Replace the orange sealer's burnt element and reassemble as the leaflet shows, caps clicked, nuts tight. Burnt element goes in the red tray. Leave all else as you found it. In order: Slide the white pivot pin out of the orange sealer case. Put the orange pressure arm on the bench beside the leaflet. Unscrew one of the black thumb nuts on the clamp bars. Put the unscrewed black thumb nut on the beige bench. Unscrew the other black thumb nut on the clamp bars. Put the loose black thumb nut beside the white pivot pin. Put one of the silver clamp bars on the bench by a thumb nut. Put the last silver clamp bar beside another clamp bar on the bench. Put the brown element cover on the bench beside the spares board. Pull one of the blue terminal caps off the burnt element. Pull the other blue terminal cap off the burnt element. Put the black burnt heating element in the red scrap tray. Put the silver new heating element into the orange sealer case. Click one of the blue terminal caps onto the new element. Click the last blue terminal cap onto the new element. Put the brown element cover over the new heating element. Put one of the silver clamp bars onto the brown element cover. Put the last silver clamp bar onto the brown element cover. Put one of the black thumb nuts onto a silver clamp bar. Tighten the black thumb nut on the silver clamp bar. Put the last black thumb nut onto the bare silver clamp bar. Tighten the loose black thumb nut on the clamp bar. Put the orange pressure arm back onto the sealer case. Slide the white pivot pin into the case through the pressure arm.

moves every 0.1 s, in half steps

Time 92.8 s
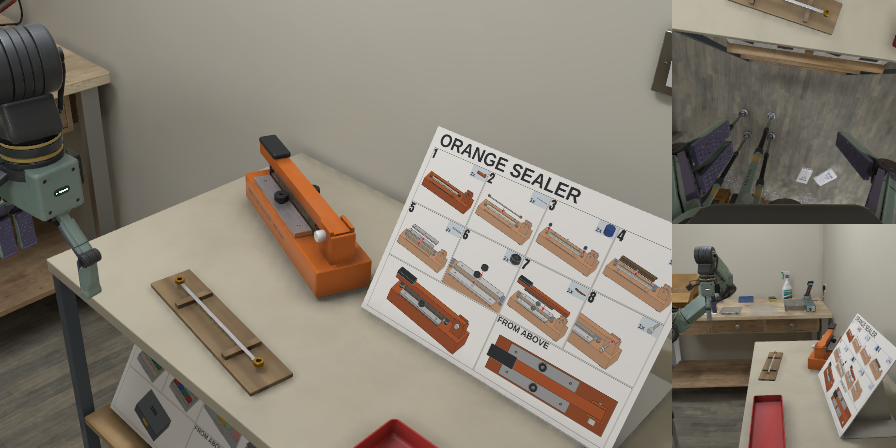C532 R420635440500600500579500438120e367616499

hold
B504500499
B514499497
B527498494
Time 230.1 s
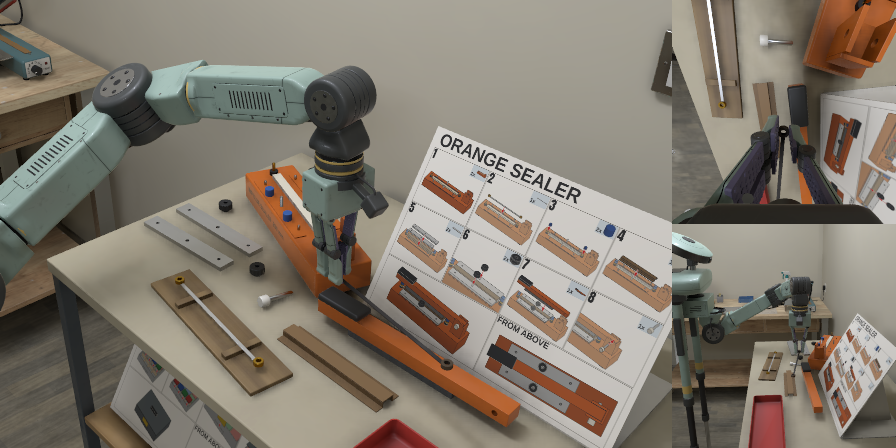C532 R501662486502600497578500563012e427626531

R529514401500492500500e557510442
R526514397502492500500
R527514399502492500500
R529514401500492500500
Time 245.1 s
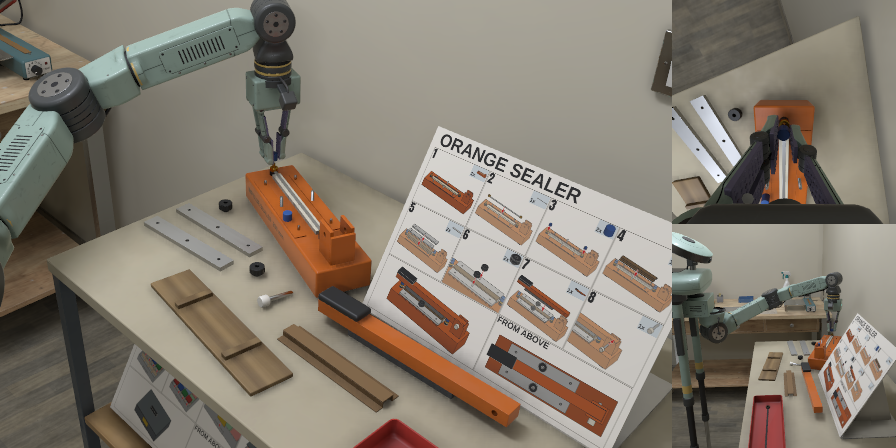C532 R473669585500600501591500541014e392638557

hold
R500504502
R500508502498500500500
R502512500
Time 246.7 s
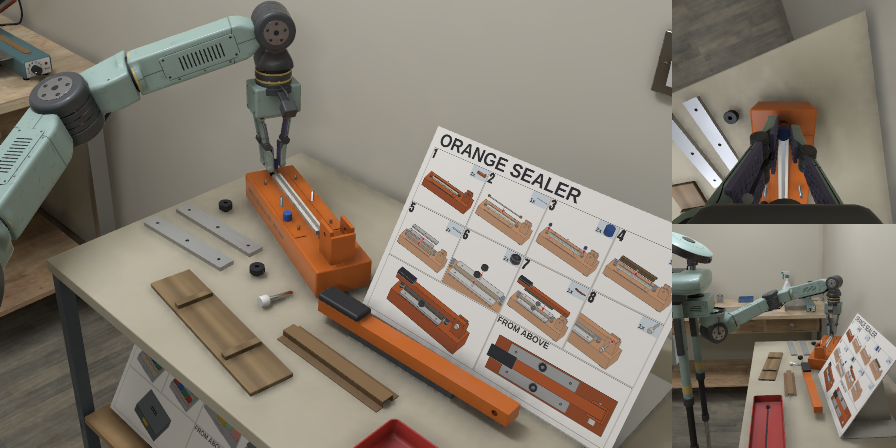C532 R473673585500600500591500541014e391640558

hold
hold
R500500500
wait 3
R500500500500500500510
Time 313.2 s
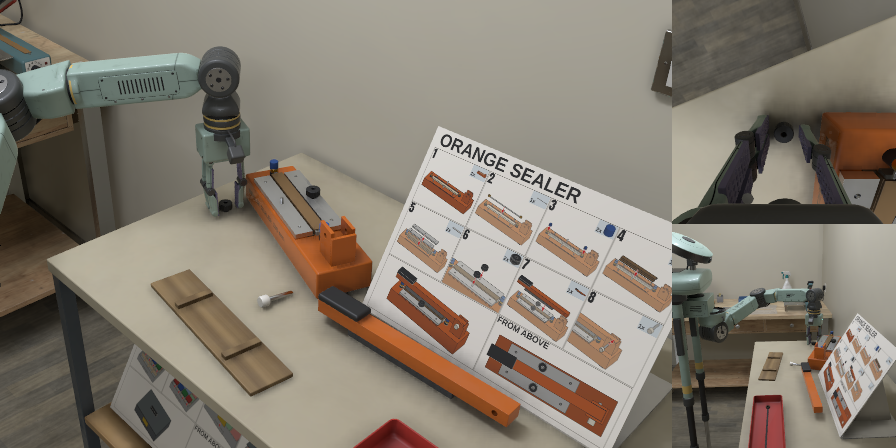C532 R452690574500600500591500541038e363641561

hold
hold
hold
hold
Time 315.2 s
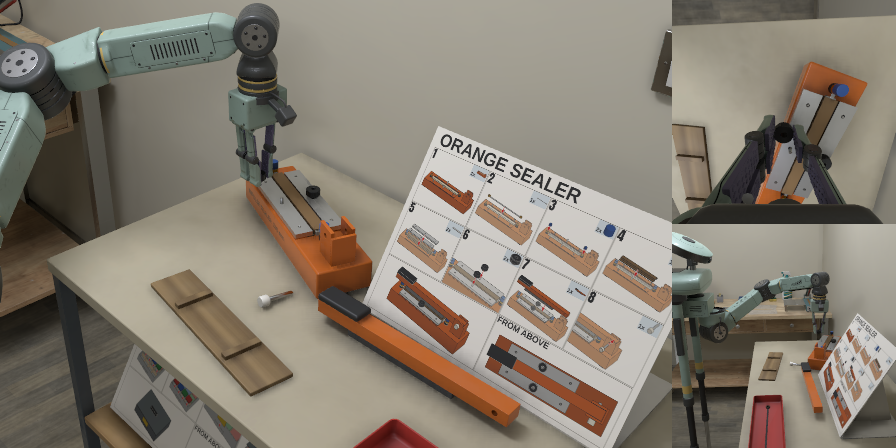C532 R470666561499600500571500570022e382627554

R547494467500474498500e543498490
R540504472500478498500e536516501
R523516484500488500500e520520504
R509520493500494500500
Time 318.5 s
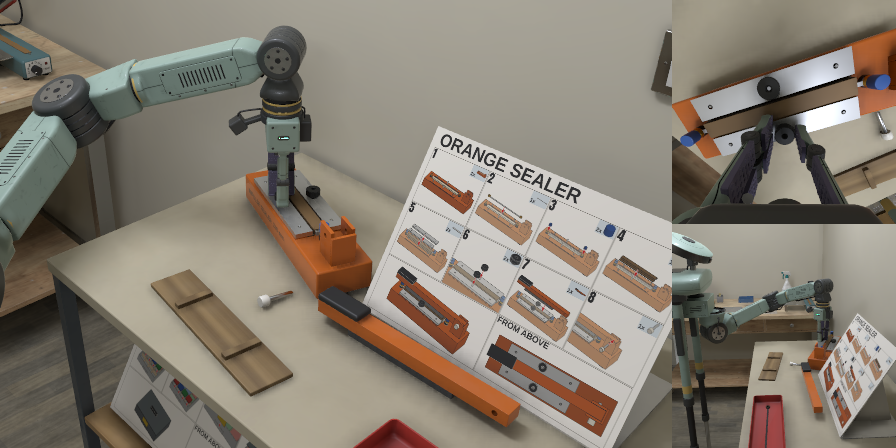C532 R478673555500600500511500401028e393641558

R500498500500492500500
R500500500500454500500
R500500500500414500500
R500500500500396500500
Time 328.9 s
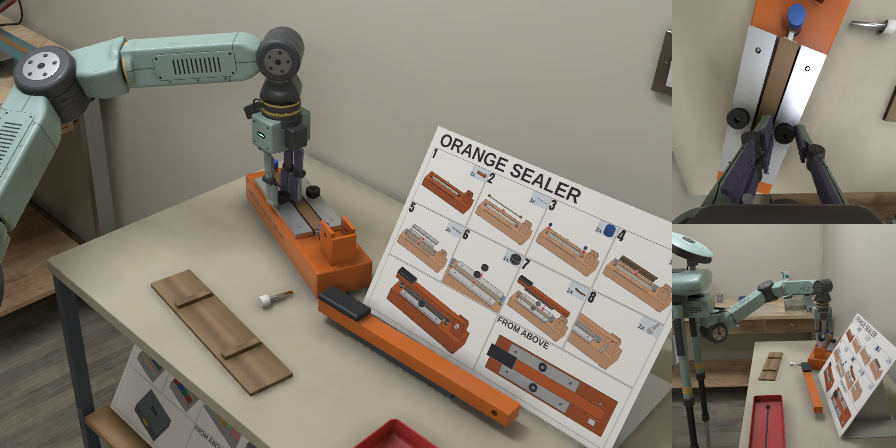C532 R478673555500600500434501425028e389627554

R500500500498418500500
R500500500500446500500
R500498500500474500500
R500500500500492500500
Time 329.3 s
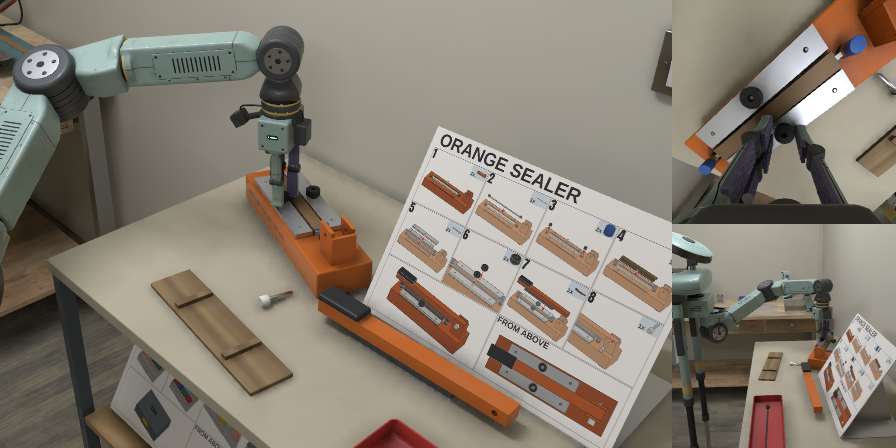C532 R478673555500600500473500404028e389627553

hold
R500500500500500500488
hold
hold
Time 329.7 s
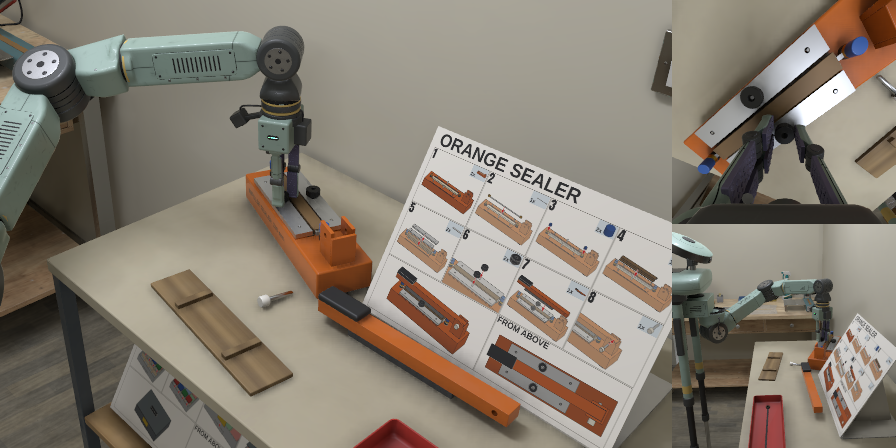C532 R478673555500600500473500404026e389627553

hold
hold
hold
R500500502500500500492
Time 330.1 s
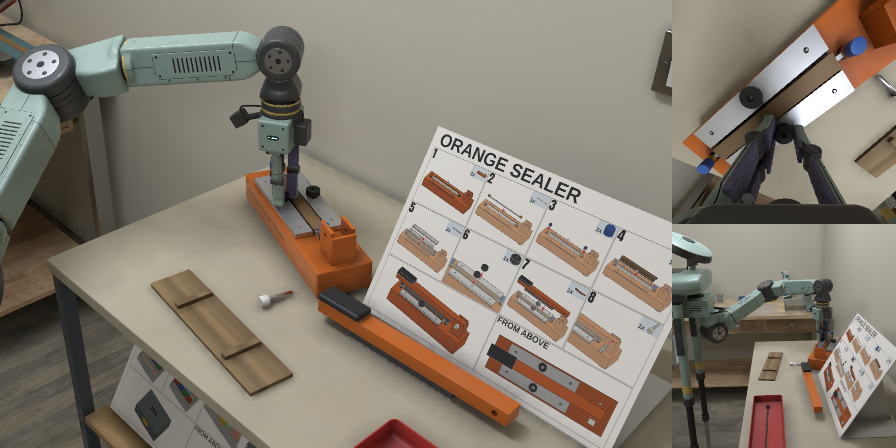C532 R478673555500600500473500404022e389627553

hold
hold
R500500502500500500504
hold
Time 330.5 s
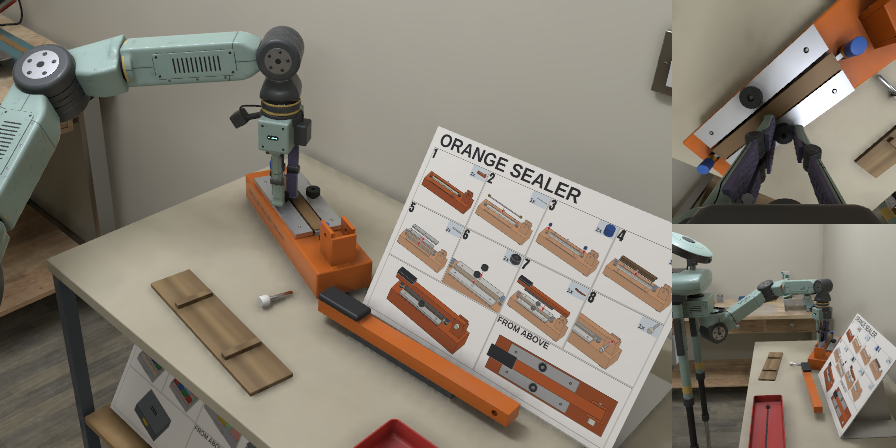C532 R478673555500600500473500404022e389627553

hold
R500500502500546500500
R500500502500592500500
R500500502500606500500
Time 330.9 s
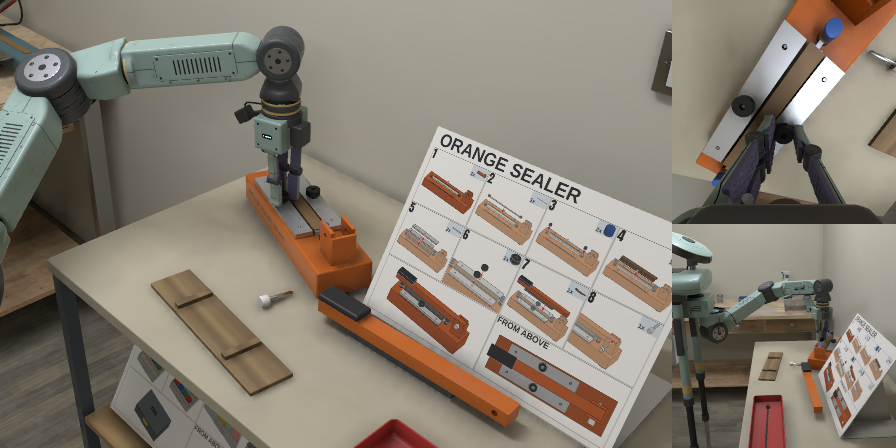C532 R478673555500600500442500418022e389629554

R500500502500606500500
R500500502502608500500e507530511
R500500502502606500500
R500500502500608500500
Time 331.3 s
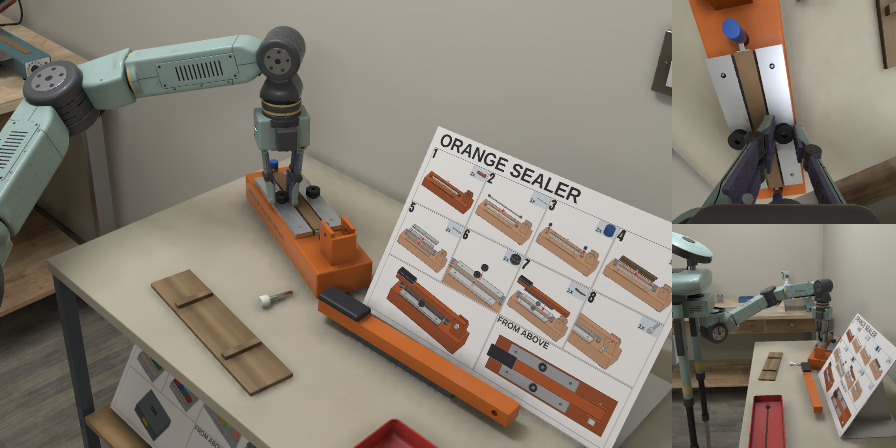C532 R478673555500600500401500485022e391635557

R500500502500610500500
R500500500500606498500
R500500500500608498500
R500500500500606498500e498498500
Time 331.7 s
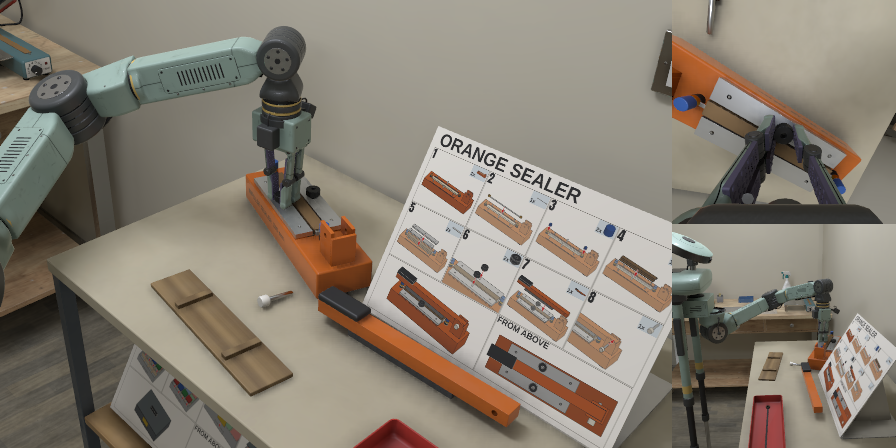C532 R478673555500600500422500563022e392639558

R500500500500606498500
R500500500500608498500
R500500500500610500500e498496498
R500500500500608500500
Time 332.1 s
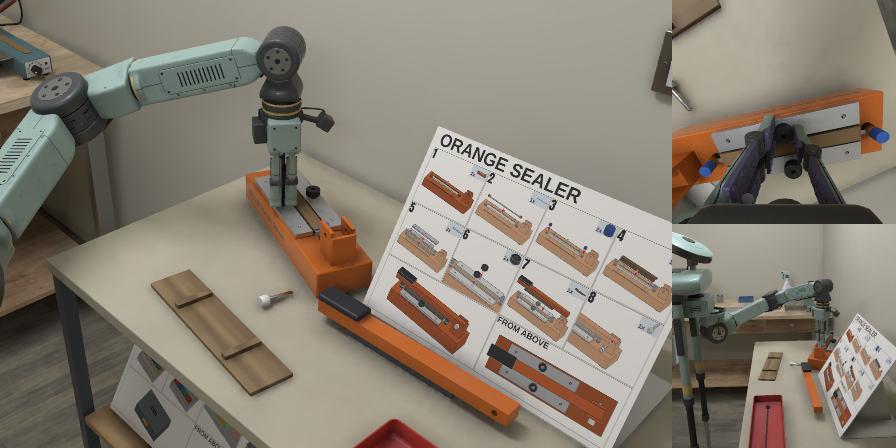C532 R478673555500600500492500600022e392639558

R500500500500610500500
R500500500500608500500e498498500
R500500500500608500500e494486497
R500500500500608500500
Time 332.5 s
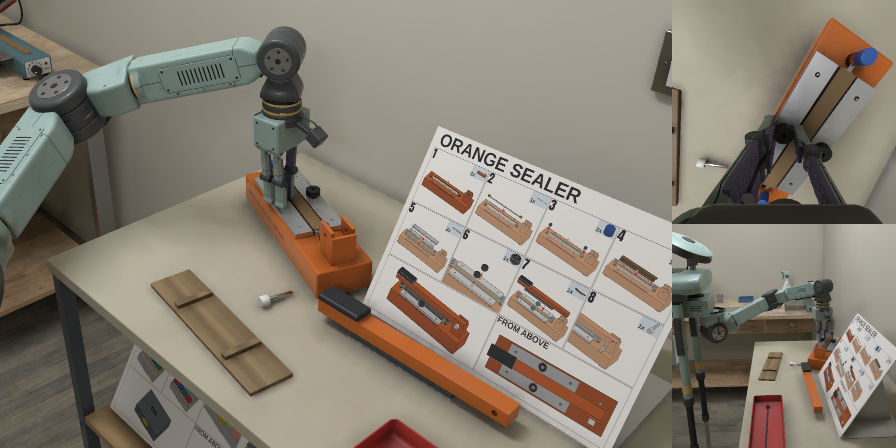C532 R478673555500600500568500574022e392638558

R500500500500608500500
R500500500500606498500e496496500
R500500500500606498500
R500500502500606500500
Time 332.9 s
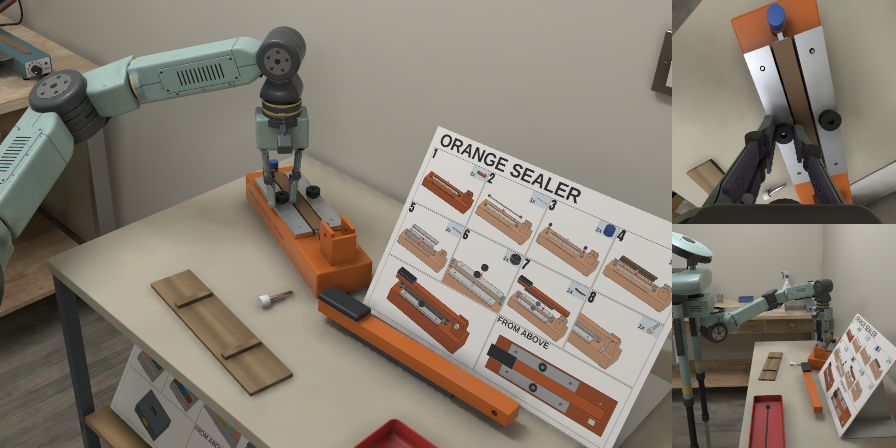C532 R478673555500600500600500501022e392639558

R500500502500608500500e496494498
R500500502500608500500
R500500502502606500500
R500500502500610498500
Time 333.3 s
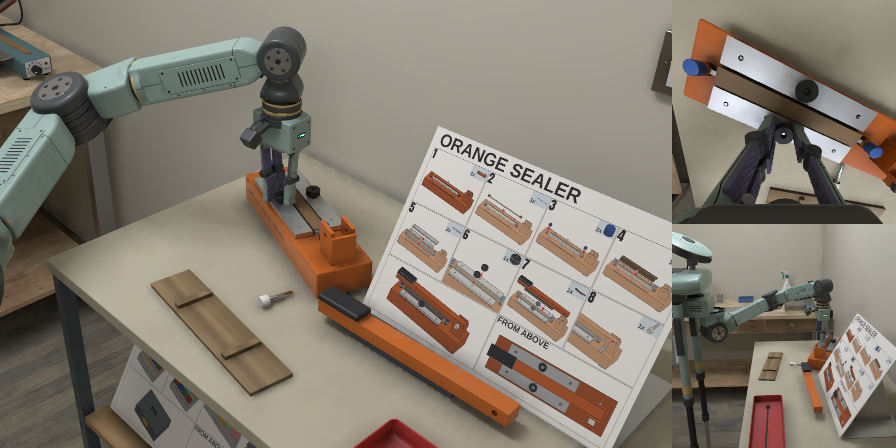C532 R478673555500600500569500428022e392640558

R500500502500604498500
R500500502500580500500
R500500502500554500510e496492498
R500500502500526500506
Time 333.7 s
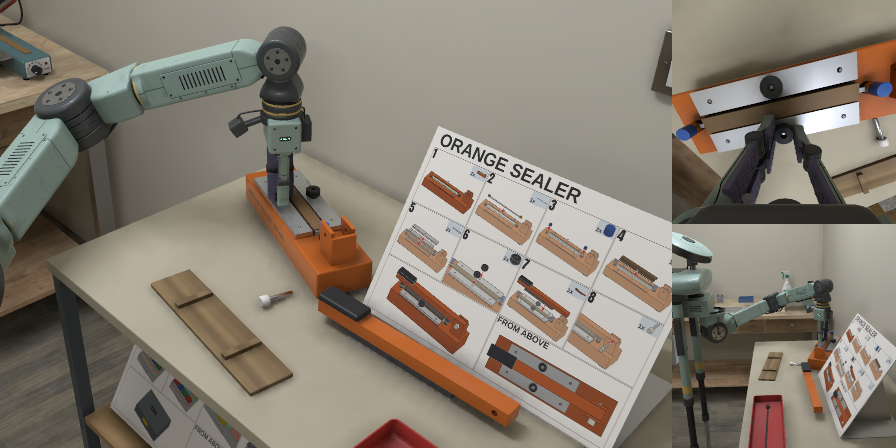C532 R478673555500600500515500401023e393642559

R500500502502508500500
hold
R500500500500492500500
R500500500500454500500
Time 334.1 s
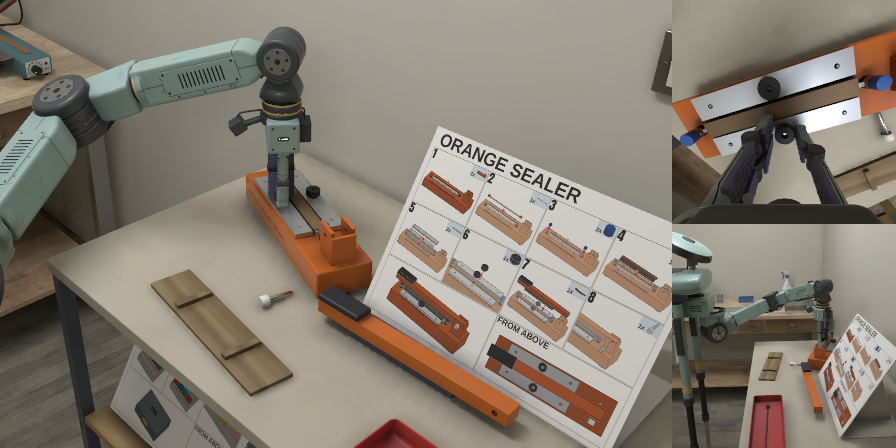C532 R478673555500600500512500401028e393641558

R500500500500414500500
R500500498500396500500
R500500500500392500500
R500500500500394498500
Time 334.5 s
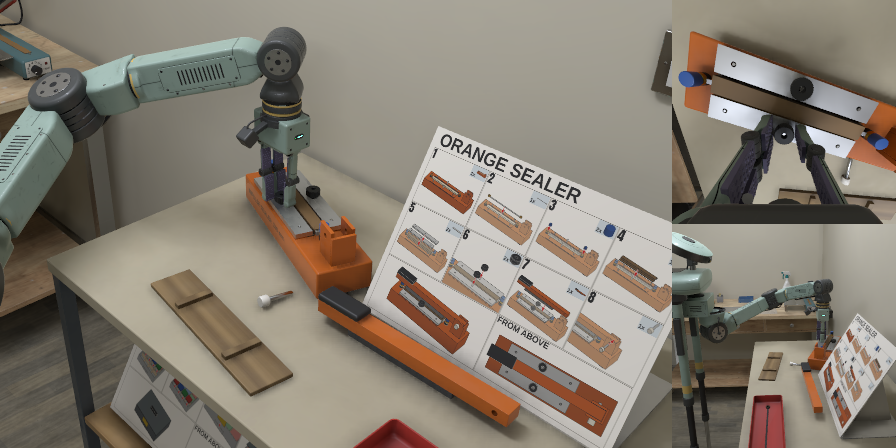C532 R478674555500600500575501434028e392637557

R500500500500392498500e489472491
R500498500498392500500
R500498500498390500500
R500500500500394500500
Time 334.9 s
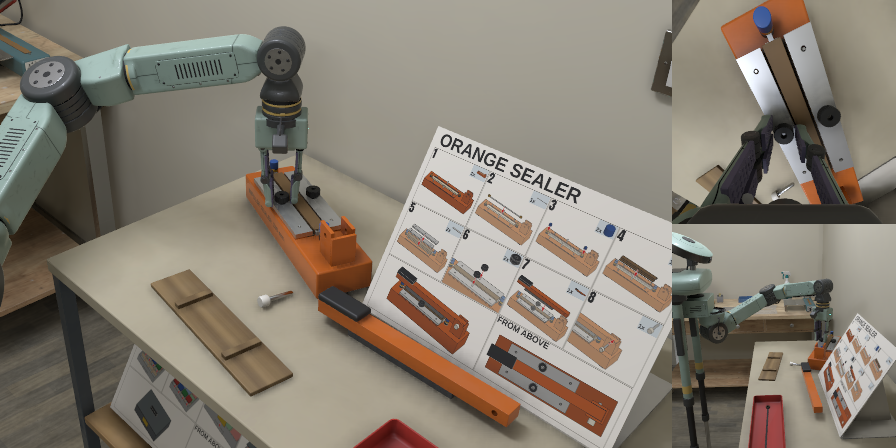C532 R478673555500600500599500511028e390632555

R500500500500394500500
R500500500500392500500e498498500
R500500500500392500500
R500502500500392500500e498500500
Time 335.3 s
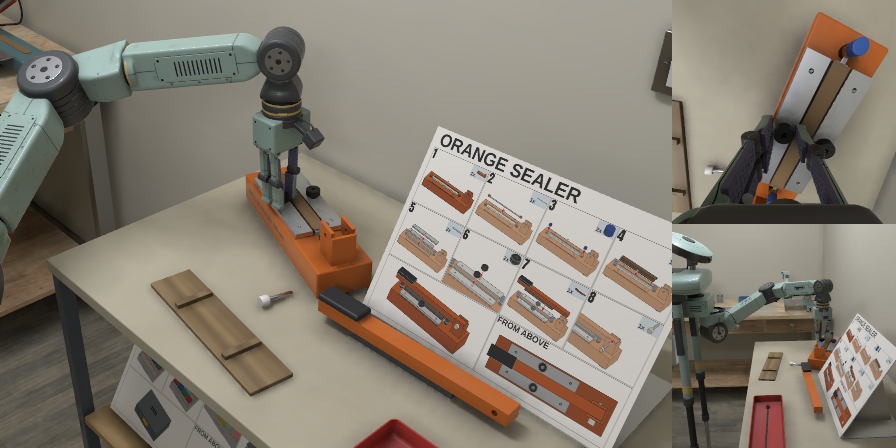C532 R478674555500600500561500579028e389629554

R498498500500392500500e498502500
R500500500498394500500e498500500
R500500500500392500500e500504502
R500500500500390500500
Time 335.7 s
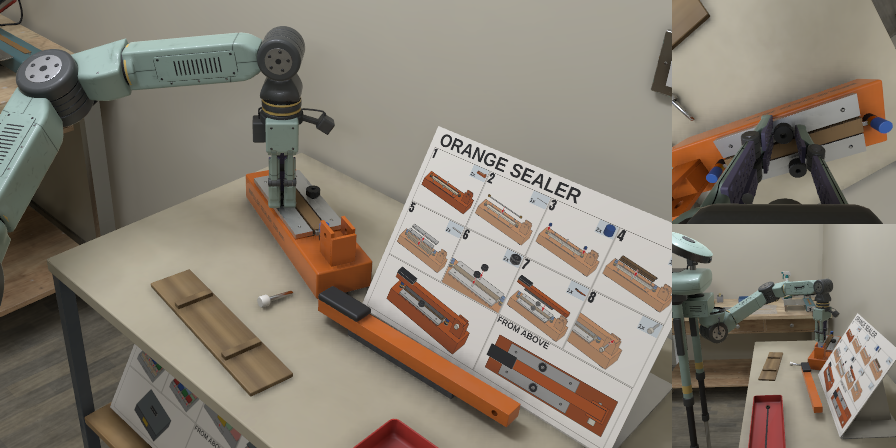C532 R478673555500600500483500598028e389630555

R500500500500392500500e500504502
R500498500500394500500
R500502500500392500500e500496498
R500500500500392500500e500506502
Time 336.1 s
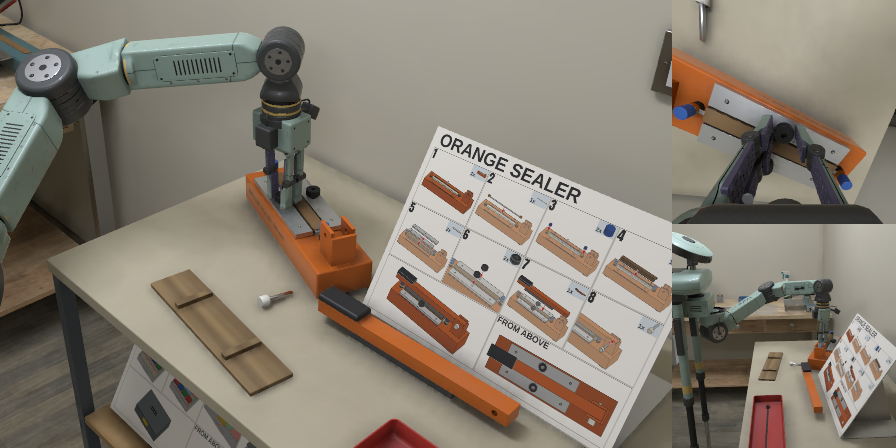C532 R478673555500600500416500554028e389629554

R500500500498394500500
R500500500498394500500e502504502
R500498500500394500500
R500502500500394500500e502502502
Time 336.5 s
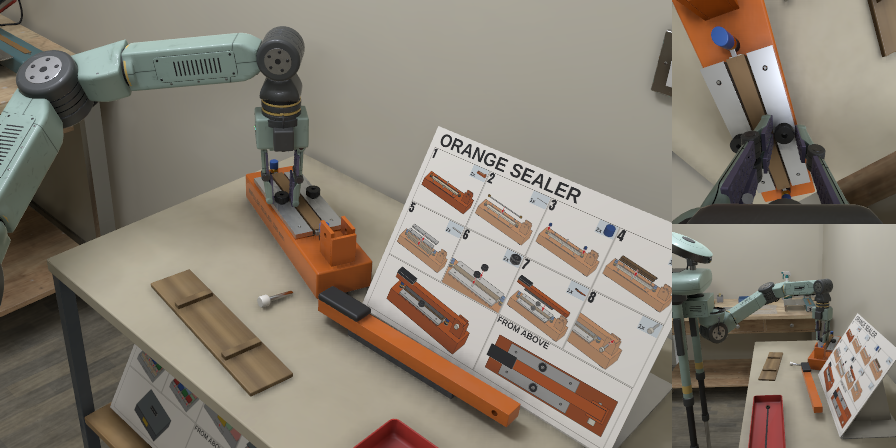C532 R478674555500600500403500476028e389629554

R500500500500392500500e502506502
R500502500500392500500
R500500500500396500500
R500498500500418500500
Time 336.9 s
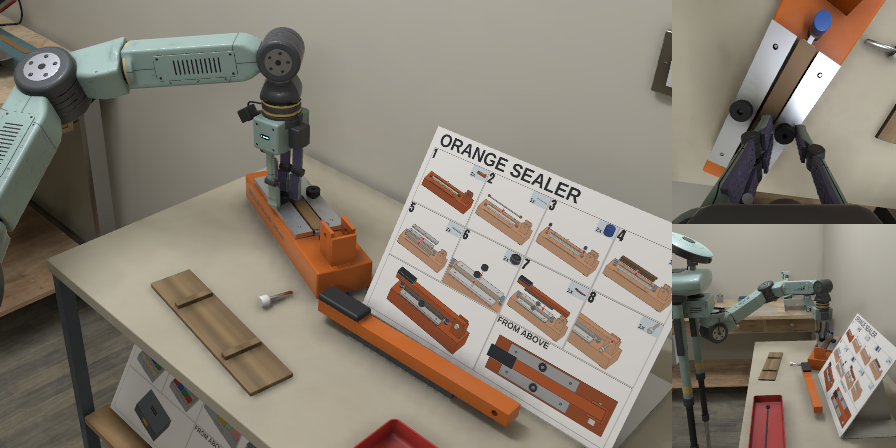C532 R478674555500600500450501414028e389627553

R500498500498446500500
R500500500498474500500
hold
hold
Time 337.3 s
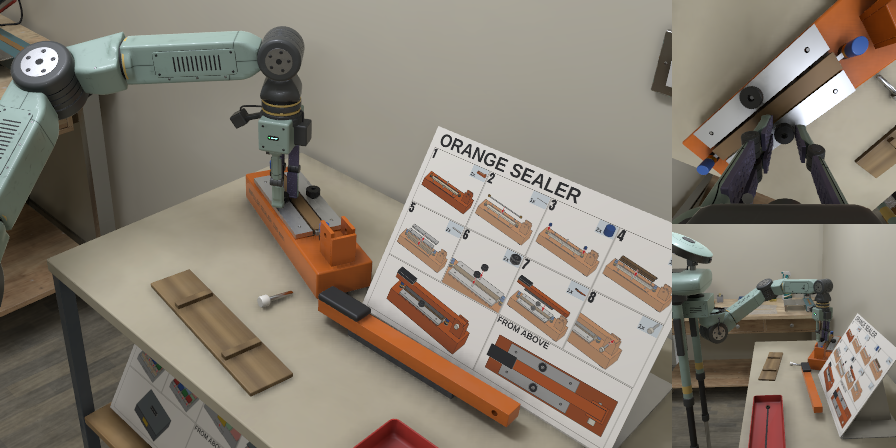C532 R478673555500600500473500404028e389625552

R500500500500502500488
hold
hold
hold
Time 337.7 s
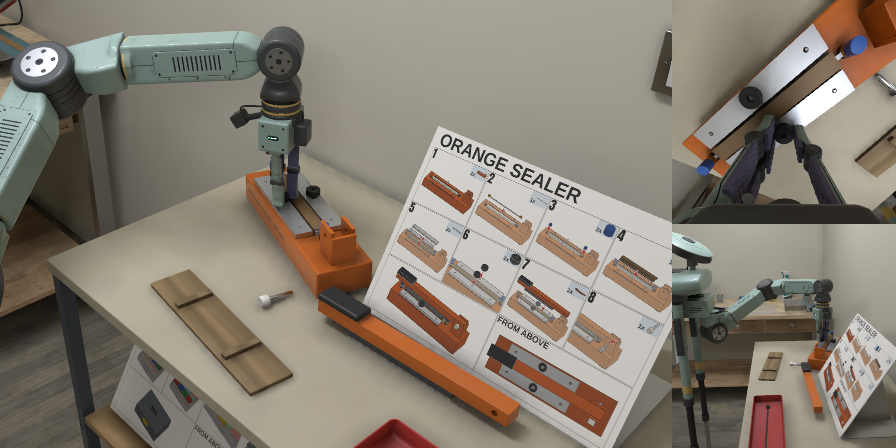C532 R478673555500600500473500404023e389625552

hold
hold
R500500502500500500493
R500500502500500500504
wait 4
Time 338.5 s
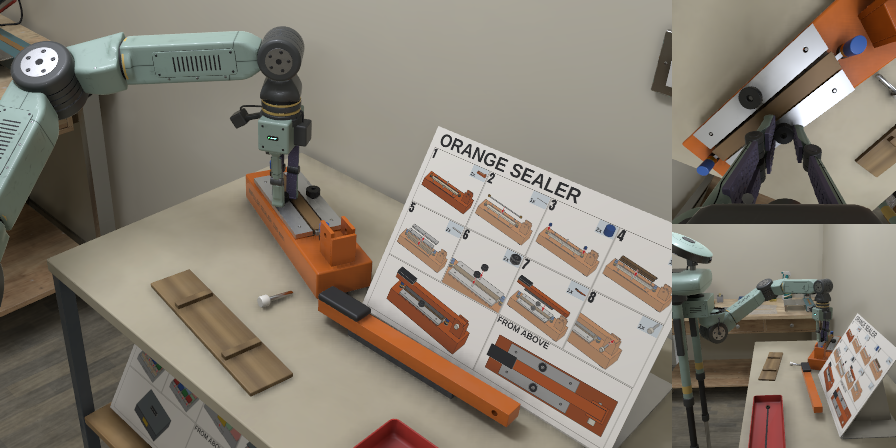C532 R478673555500600500472500404022e389625552

R500500502502542500500
R500500502502586500500e505528514
R500500502500602500500
R500500502500600500500
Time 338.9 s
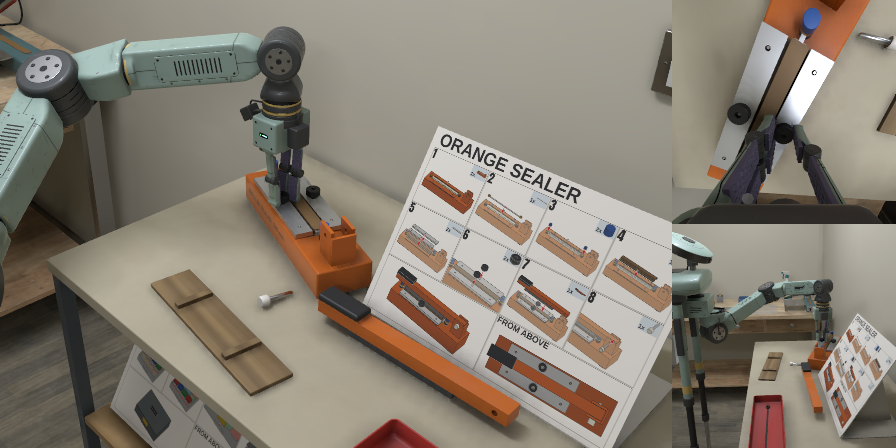C532 R478673555500600500429500430022e390630554

R500500502500602498500
R500500502500604498500
R500500502502602498500
R500500500502602498500
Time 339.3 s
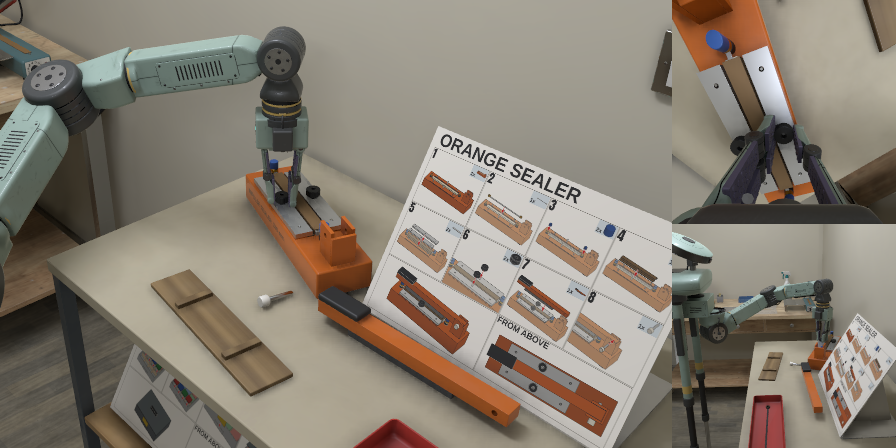C532 R478673555500600500400500491022e391635556

R500500500500602498500
R500500500500602500500
R500500500500604500500
R500500500500604500500e502510504
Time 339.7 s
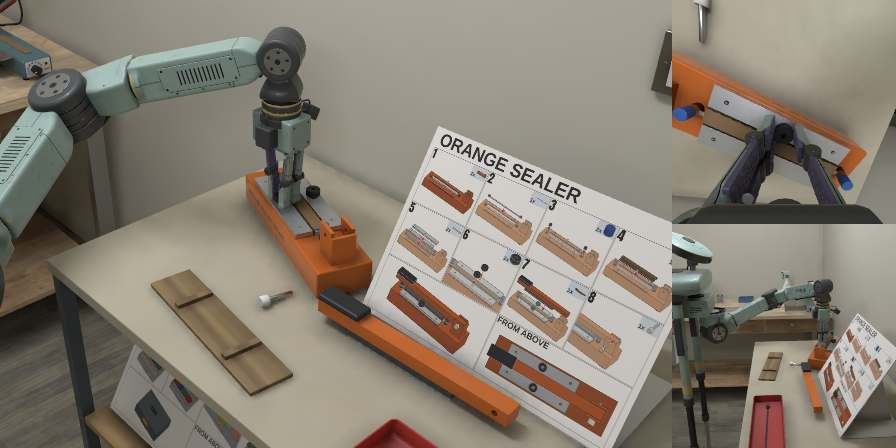C532 R478674555500600500429500570022e392639558

R500500500500604500500e498498500
R500500500500604498500
R500500500500602498500e500506502
R500500500500602500500e498492498
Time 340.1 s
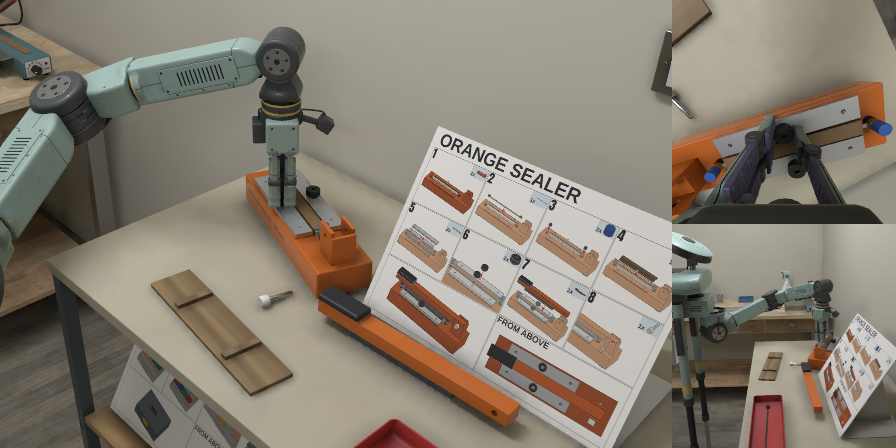C532 R478674555500600500501500600022e392639558

R500500500500600500500
R500500500500602500500
R500500500500602500500e500498498
R500500500500604500500e496490496
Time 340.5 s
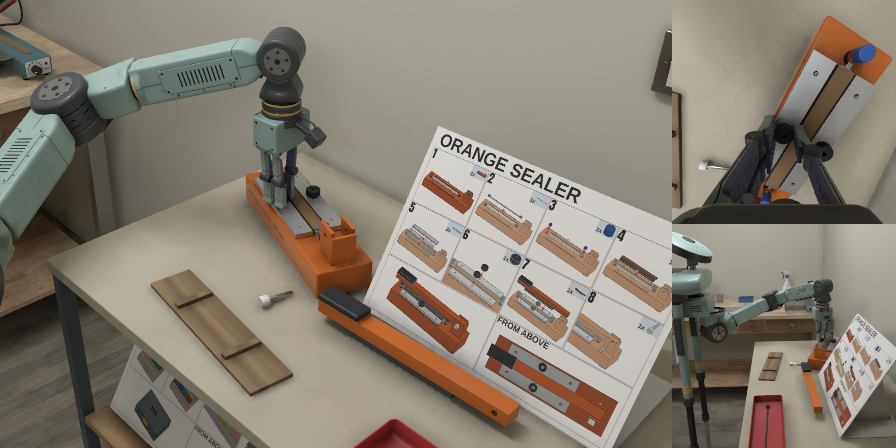C532 R478674555500600500570500571022e392639558

R500500500500604500500
R500500500500600500500e500506502
R500500500500600500500e496492498
R500500500500604500500
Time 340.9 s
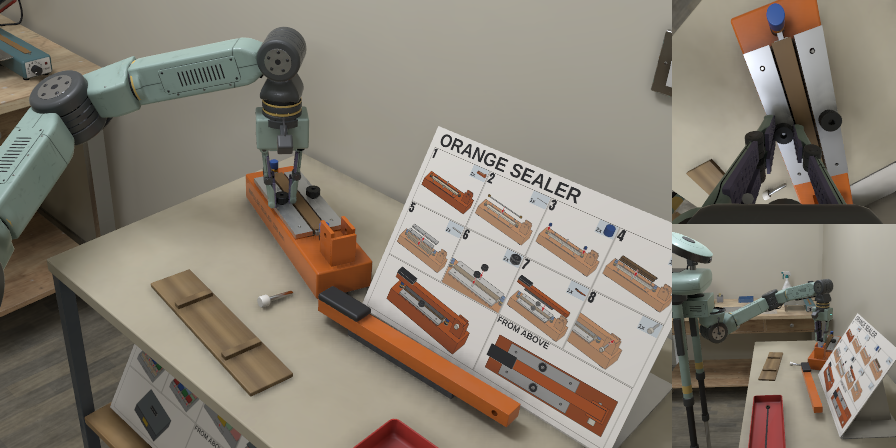C532 R478674555500600500600500501022e392639558

R500500502500602498500
R500500502500600498500e498502500
R500500502502578500500e493482495
R500500502502552500500
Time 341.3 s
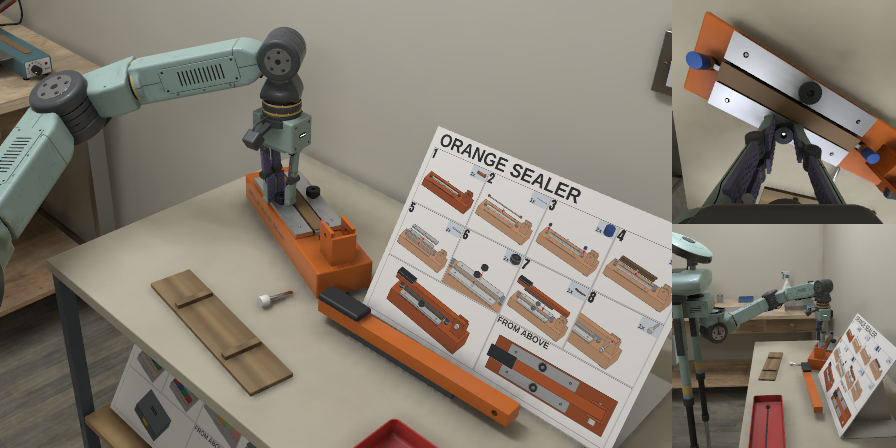C532 R478674555500600500577500436022e392638558

R500500502500526500500
hold
hold
R500500502500500500510
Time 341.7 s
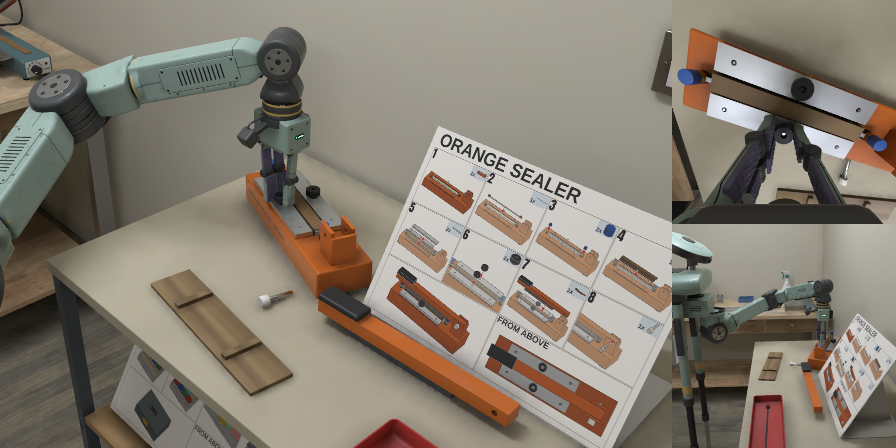C532 R478674555500600500570500428022e392638558

hold
hold
hold
hold
hold
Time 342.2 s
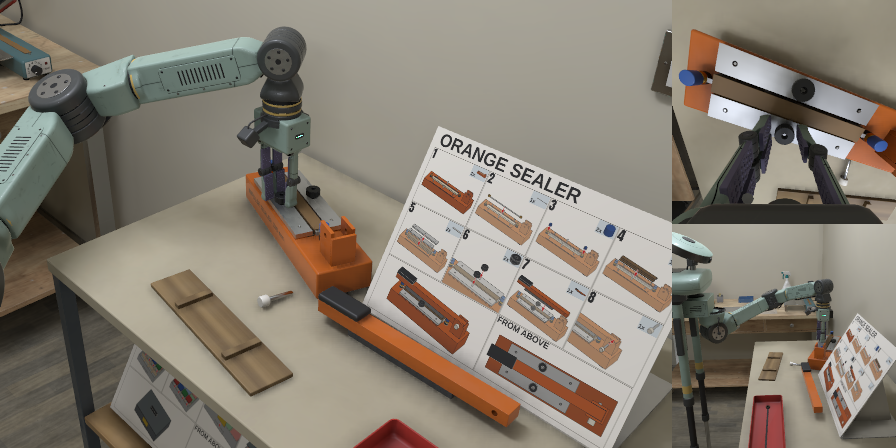C532 R478674555500600500570500428032e392638558

R500480498
R502456496
R507434489500496500500
R514424479500488500512
